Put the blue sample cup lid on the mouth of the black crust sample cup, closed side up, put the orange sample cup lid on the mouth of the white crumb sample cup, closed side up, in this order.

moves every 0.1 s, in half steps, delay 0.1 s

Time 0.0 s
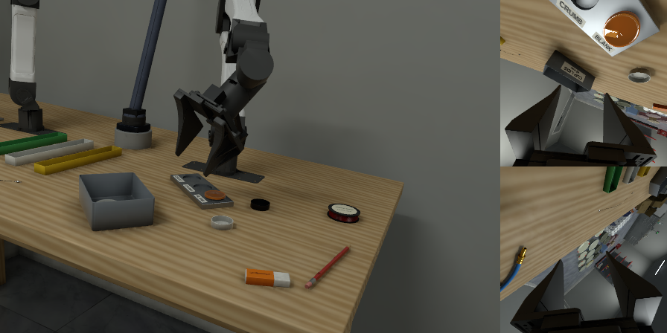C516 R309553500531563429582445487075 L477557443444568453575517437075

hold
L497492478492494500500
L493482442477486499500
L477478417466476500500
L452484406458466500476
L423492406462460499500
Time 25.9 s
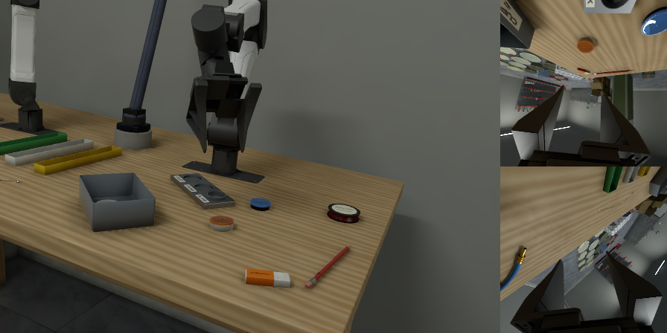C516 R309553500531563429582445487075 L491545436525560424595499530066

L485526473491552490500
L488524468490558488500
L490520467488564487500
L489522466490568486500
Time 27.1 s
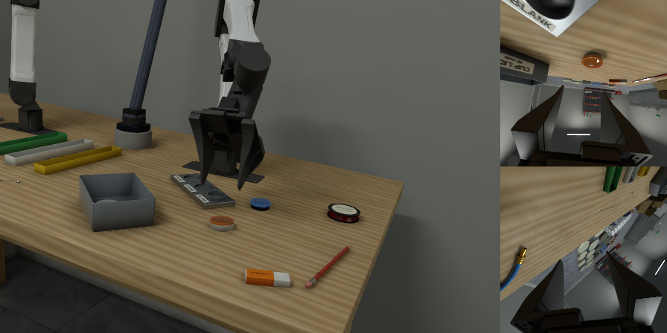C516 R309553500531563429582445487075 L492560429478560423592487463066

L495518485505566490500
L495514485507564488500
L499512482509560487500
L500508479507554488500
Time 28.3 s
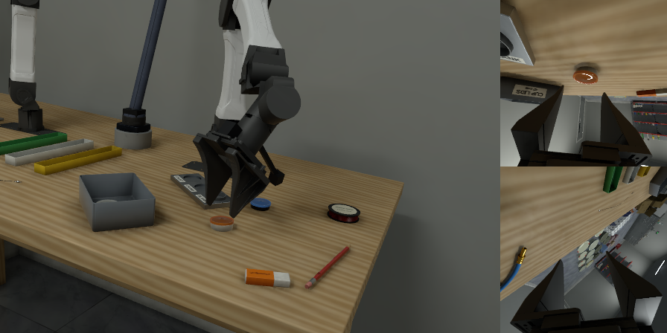C516 R309553500531563429582445487075 L494571424452571448562486423066

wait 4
L509500487496500501500
L516506478
L518516478499498502500
L517522480501498502500
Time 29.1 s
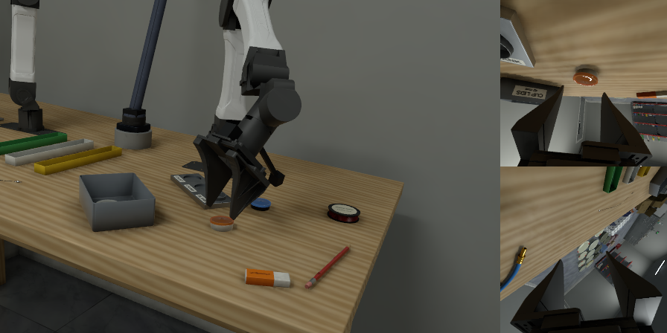C516 R309553500531563429582445487075 L494572425452572449563487423066

L511518480499500502500
L507510481497500503500
hold
hold
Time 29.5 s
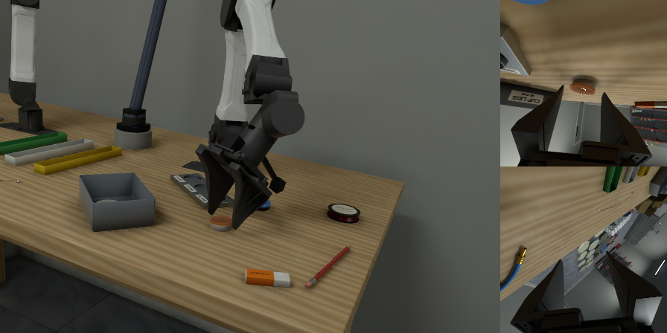C516 R309553500531563429582445487075 L495576424452573451564490424066

L505496482494502502500
L504494484
L504494484496502501479
hold
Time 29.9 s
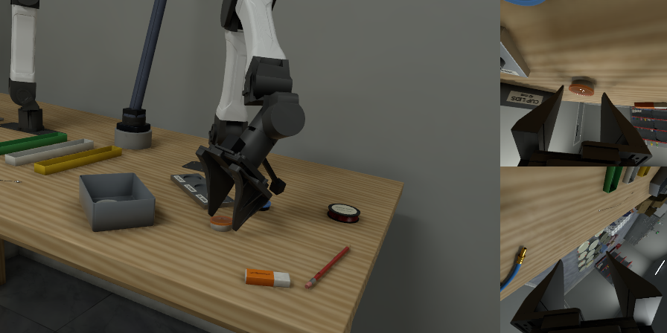C516 R309553500531563429582445487075 L495576424452573451564490424066

hold
hold
hold
L502494487496502501492
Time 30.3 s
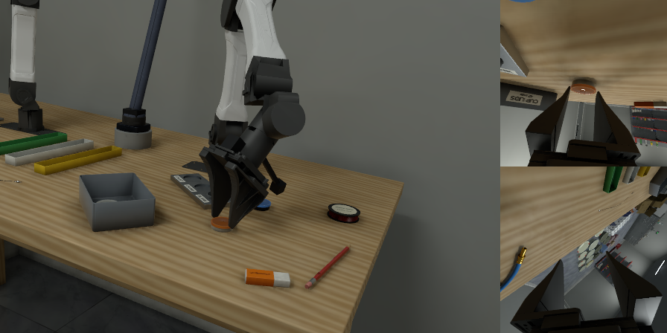C516 R309553500531563429582445487075 L495576424452573450564490424045

hold
L503496489496502501493
hold
hold
L503496489496502501504
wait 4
L503498489
L501500489497502503519
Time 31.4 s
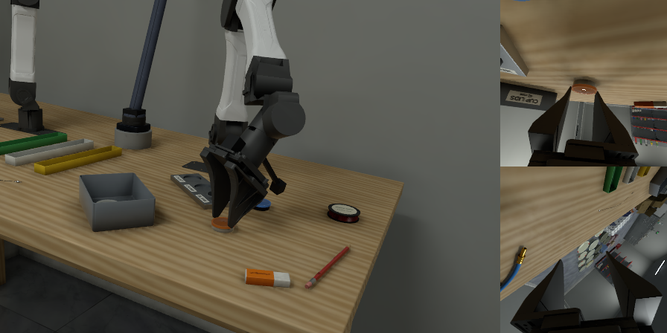C516 R309553500531563429582445487075 L495576424452573450564490424041

hold
hold
hold
L501492491
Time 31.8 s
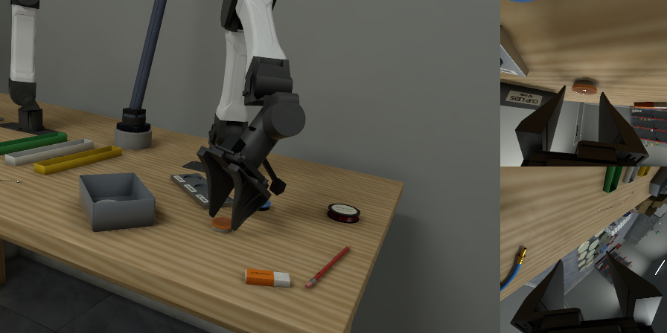C516 R309553500531563429582445487075 L495576424452573451564490424060

L496470507498504507500
L492442523500506513500
L500408535495506518500
L512376538487504521500
L525354534477502522500
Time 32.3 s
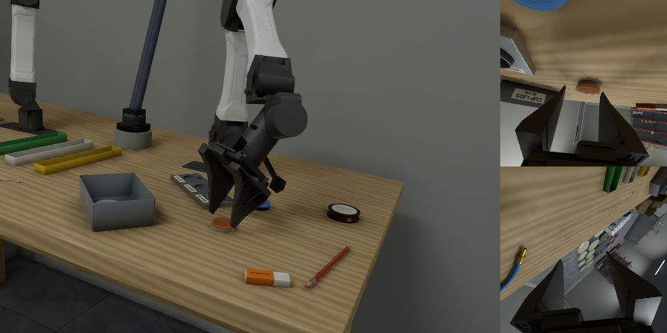C516 R310553500531563429582445487075 L496574426450572453564494423060

L533354532473502521500
L533370527474502516500
L532390522475502514500
L517418516480504510500
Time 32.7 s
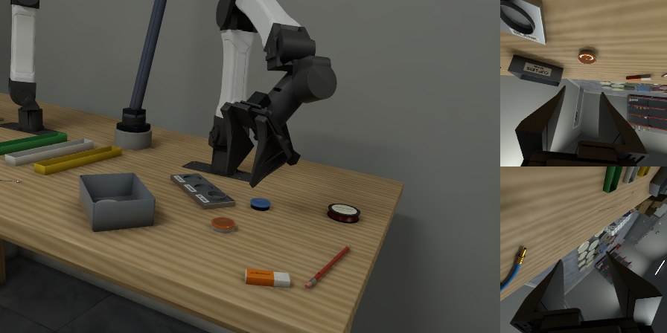C516 R309553500531563429582445487075 L503556429447564444566489426060

hold
hold
L490474503
hold
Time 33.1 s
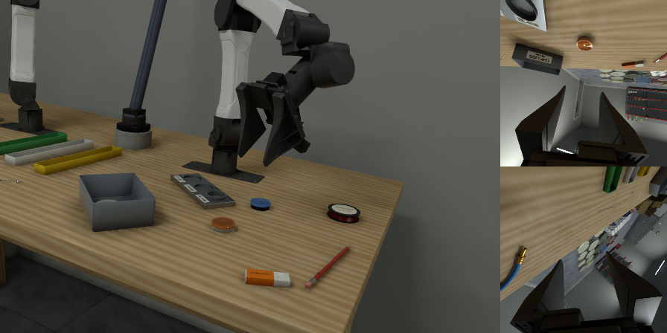C516 R310553500531563429582445487075 L506548431445559441566488426060

hold
hold
hold
hold
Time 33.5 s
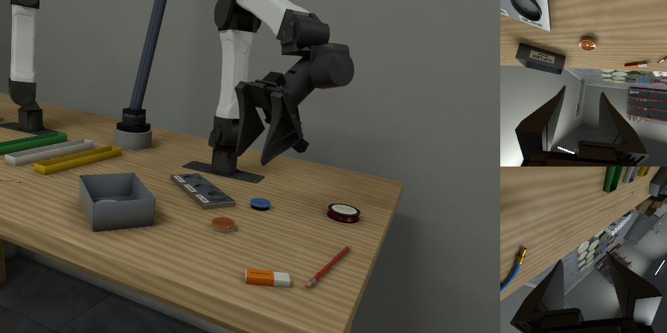C516 R309553500531563429582445487075 L505548432444558441566488426060

hold
hold
hold
hold
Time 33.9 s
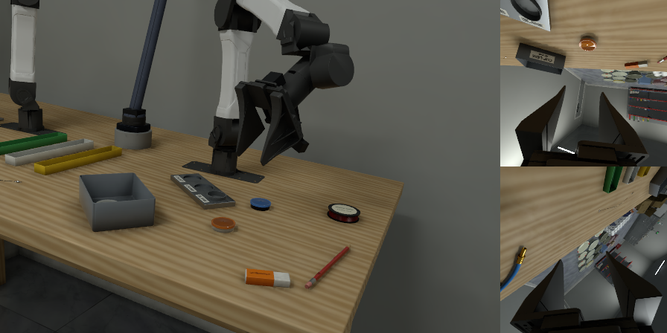C516 R309553500531563429582445487075 L505548432444558441566488426060

hold
hold
hold
hold
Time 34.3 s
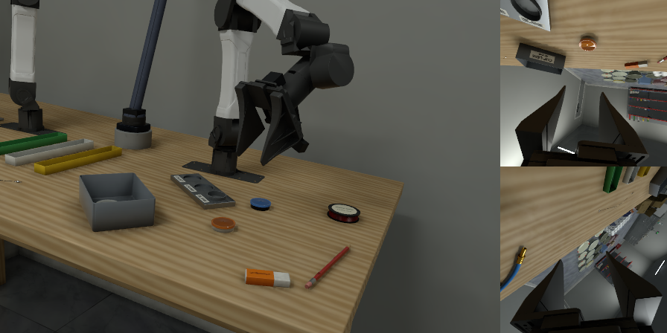C516 R309553500531563429582445487075 L505548432444558441566488426060

done
